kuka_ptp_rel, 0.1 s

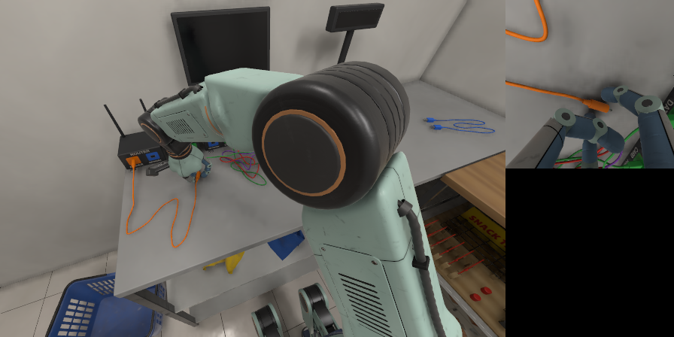R joints -27 19 87 -19 55 57, 531 208 15, 20 -8 -98, 91 -35 22, 35, tips 0 28 103, 21 13 147, -21 12 146. Torso joints 48. Base. Head -21 47. Camera 90 182 490, 64 -24 -73, -35 -94 0

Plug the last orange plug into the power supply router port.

GRIP(20.2)
SET_index({index_x -10.4, index_y -6.0, index_z -4.0})
SET_middle({middle_x 10.1, middle_y -5.5, middle_z -3.5})
